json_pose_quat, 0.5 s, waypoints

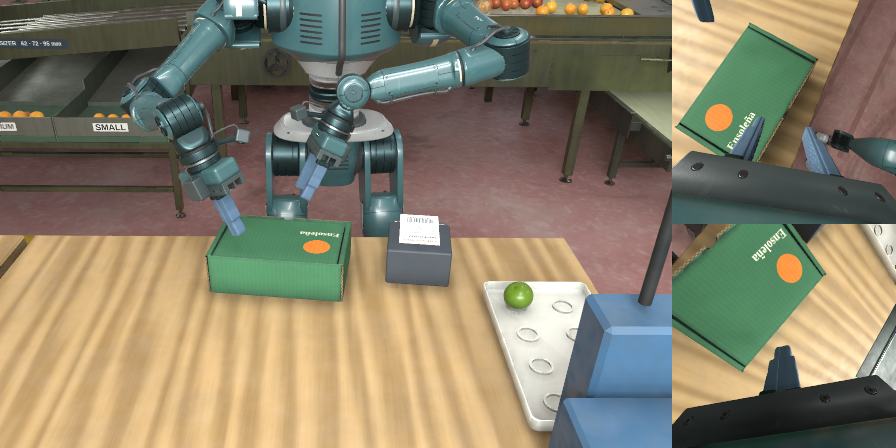R 565 -218 150, 15 38 -91, 66 65 38, 0. L 403 -94 142, 16 -45 -88, -99 -13 -11, 54. Base. Camera 1518 -134 692, -87 8 -49, 9 100 1
{"right": {"position": [0.565, -0.218, 0.150], "rotation": [0.002, -0.362, -0.908, -0.210], "gripper": 0.000}, "left": {"position": [0.403, -0.094, 0.142], "rotation": [0.118, 0.720, -0.649, 0.217], "gripper": 0.054}, "base": [0.000, 0.000, 0.000]}

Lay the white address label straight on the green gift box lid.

{"right": {"position": [0.526, -0.223, 0.180], "rotation": [-0.028, -0.538, -0.822, -0.188]}, "left": {"position": [0.397, -0.028, 0.152], "rotation": [0.282, 0.832, -0.428, 0.210], "gripper": 0.046}}
